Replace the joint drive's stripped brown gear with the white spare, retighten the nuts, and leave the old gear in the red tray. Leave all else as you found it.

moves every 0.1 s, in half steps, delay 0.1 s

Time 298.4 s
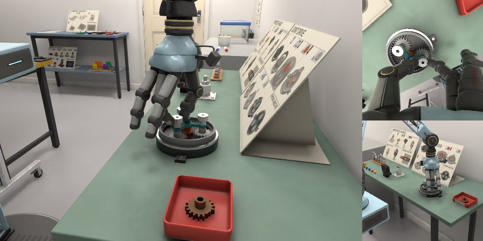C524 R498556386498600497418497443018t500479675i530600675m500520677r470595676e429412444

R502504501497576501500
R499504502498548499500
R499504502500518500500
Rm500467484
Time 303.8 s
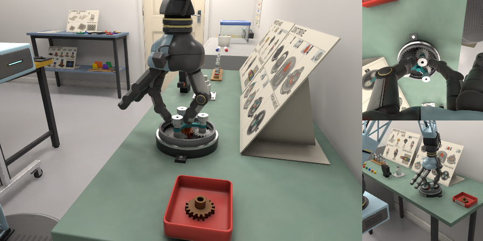C524 R497555385500600500409500542026t500474676i530625657m500523679r470625657e425399373

R499504502500538500500t500506498i500499501m500489496r500499501
R499504502499566502500t500518493i500495504m500472487r500496504
R501502503499582502500t500527488i500493506m500460478r500493506
R502502504500584500500t500523489i500493506m500466482r500491507
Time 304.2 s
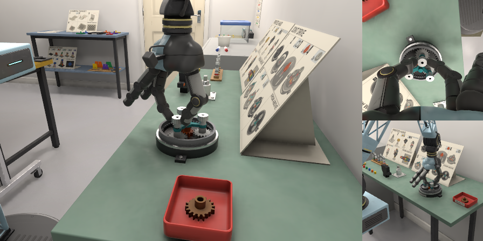C524 R497556385500600500428500570019t500476676i530622659m500519677r470623659e426398378

R502502501498584499500t500523491i500492506m500466484r500490508
R502500501497582501500t500521491i500492506m500467484r500493505
R501502503499582502500i500492506r500497502
R501502503500584500500i500492505m500468485r500498501
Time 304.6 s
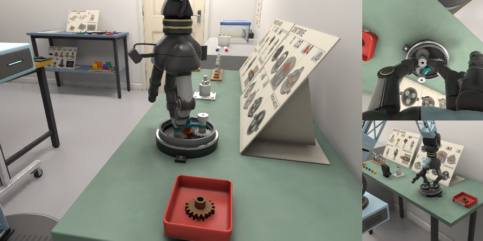C524 R497556385500600500475500597019t500478675i530614666m500519677r470610669e426398384

R502502501498584499500t500520492i500492505r500497502
R502502501497582501500r500496502
R502502501499582502500i500494503r500496503
R502502501499584502500i500495503m500469485
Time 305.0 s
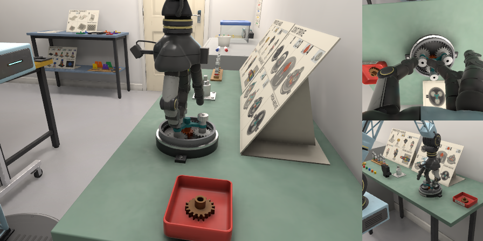C524 R498556386500600500543500590019t500477675i530605672m500519677r470606671e426397392

R502502501497584501500i500495503m500469486r500497501e500500523
R501502503498584499500i500495502r500502499
R501502503498582499500i500498501
R501502503499582502500
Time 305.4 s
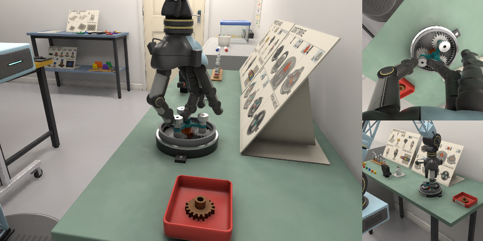C524 R498556386500600501588499548019t500477675i530598675m500519677r470602674e426397400

R501502503499582502500t500519492i500497501m500470486
R499502502499584502500i500498501m500471487
R499502502497584501500
R499502502497584501500i500498500
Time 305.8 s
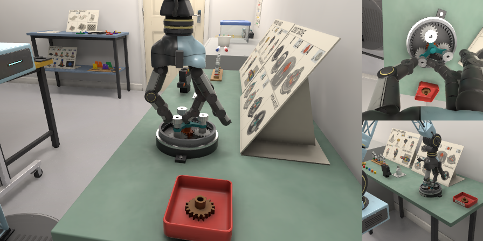C524 R498556386500600501599500488019t500477675i530596676m500519677r470606672e427398408

R499502502498582499500e503506523
R499504502500582500500
R498502503499582502500
R498502503499584502500
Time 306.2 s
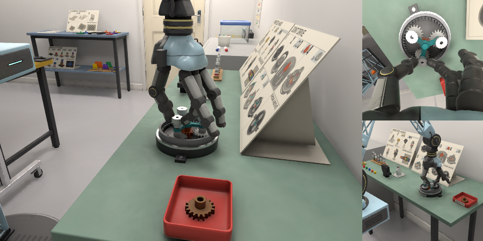C524 R498556386500600500574500433019t500477675i530594676m500519677r470606672e427400416

R498504503500584500500
R498504503498582499500
R498502503499582502500
R498502503499584502500
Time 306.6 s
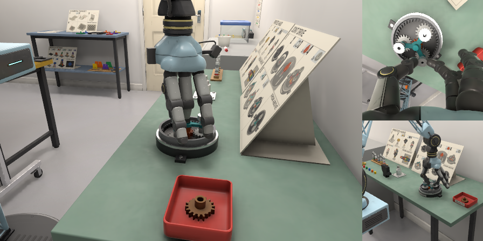C524 R498556386501600500521500402019t500477675i530594676m500520677r470606672e428403425

R498504503499584502500e509516528
R498504503498582499500
R498504503500582500500
R498504503500584500500
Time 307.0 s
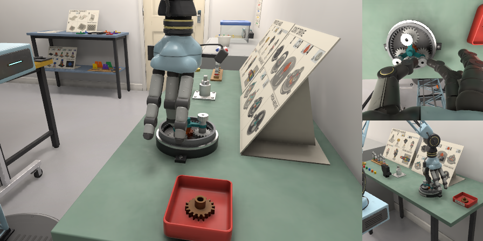C524 R498556386501600500460500408019t500478675i530594676m500520678r470606672e428406434

R498504503499584502500
R498504503499582502500
R498504503499582502500
R498504503498578499500e513524526
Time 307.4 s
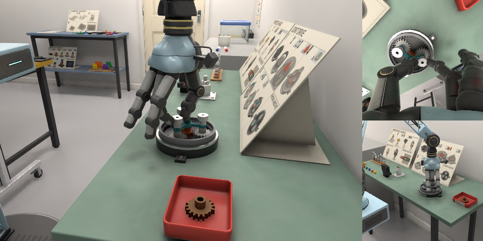C524 R498556386500600500414500448019t500477675i530594676m500519677r470606672e429412443

R498504503498550499500
hold
hold
hold
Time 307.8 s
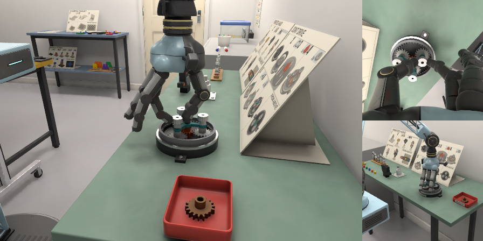C524 R498556386501600500403500477019t500477675i530594676m500519677r470606672e430414448

Rt500510497m500484495r500501499
R498502503500496500500t500501500m500499500r500501500
R498500503500494500500t500499500m500501500
R500500504502488501500r500501499
